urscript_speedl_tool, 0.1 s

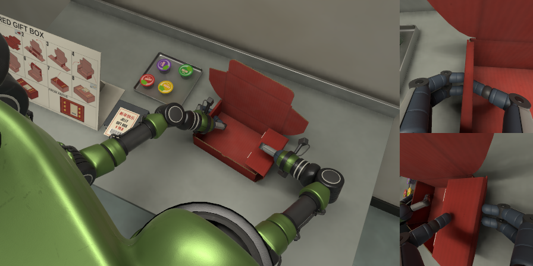R 209 1079 483, -26 72 65, 82 51 -24, 49, tips 0 -33 130, 12 33 130, -12 32 131. L 25 1124 642, 36 72 59, 82 6 -57, 4, tips 0 12 126, 12 -9 129, -12 -8 128. Base. Camera 1147, -2 89 45, 100 2 0

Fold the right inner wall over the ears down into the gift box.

speedl(in_tool([0.013, -0.024, 0.032, -0.47, 0.12, -0.03]), a=5) # right
rq_move(158) # right
set_thumb([0.000, 0.000, 0.000]) # right
set_index([0.000, 0.000, 0.000]) # right
set_middle([0.000, 0.000, 0.000]) # right
speedl(in_tool([-0.001, -0.004, -0.004, 0.00, 0.00, 0.00]), a=5) # left
rq_move(255) # left
set_thumb([0.000, 0.000, 0.000]) # left
set_index([0.000, 0.000, 0.000]) # left
set_middle([0.000, 0.000, 0.000]) # left
set_base([0.000, 0.000, 0.00])
